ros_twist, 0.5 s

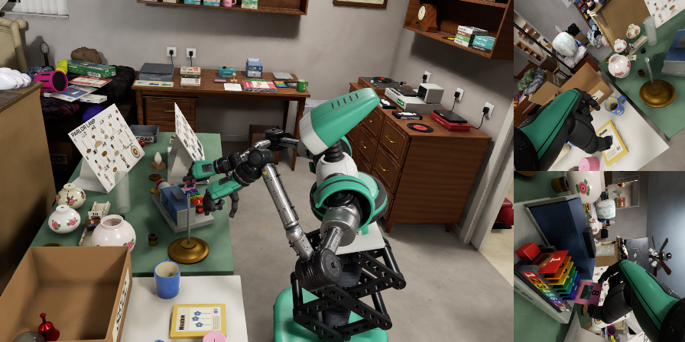R 643 -164 867, 52 -51 -68, 81 54 22, 29, tips 15 16 124, 14 76 125, 6 45 63, -10 43 56, -22 42 51. L 479 325 1045, 0 -1 -100, -100 -1 0, 37, tips 15 -11 124, 15 -83 126, 6 -43 74, -10 -40 66, -21 -39 60. Base. Camera 398 1304 1701, -2 -89 -46, -100 -3 8

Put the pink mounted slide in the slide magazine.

right_twist: {linear: {x: -0.003, y: -0.001, z: -0.037}, angular: {x: 0.00, y: 0.00, z: 0.00}}
right_gripper: {position: 0.014}
right_thumb: {thumb_x: 0.000, thumb_y: 0.000, thumb_z: 0.000}
right_index: {index_x: 0.000, index_y: 0.000, index_z: 0.000}
right_middle: {middle_x: 0.000, middle_y: 0.000, middle_z: 0.000}
right_ring: {ring_x: 0.000, ring_y: 0.000, ring_z: 0.000}
right_little: {little_x: 0.000, little_y: 0.000, little_z: 0.000}
left_twist: {linear: {x: 0.000, y: 0.000, z: 0.000}, angular: {x: 0.00, y: 0.00, z: 0.00}}
left_gripper: {position: 0.037}
left_thumb: {thumb_x: 0.000, thumb_y: 0.000, thumb_z: 0.000}
left_index: {index_x: 0.000, index_y: 0.000, index_z: 0.000}
left_middle: {middle_x: 0.000, middle_y: 0.000, middle_z: 0.000}
left_ring: {ring_x: 0.000, ring_y: 0.000, ring_z: 0.000}
left_little: {little_x: 0.000, little_y: 0.000, little_z: 0.000}
cmd_vel: {linear: {x: 0.000, y: 0.000}, angular: {z: 0.000}}
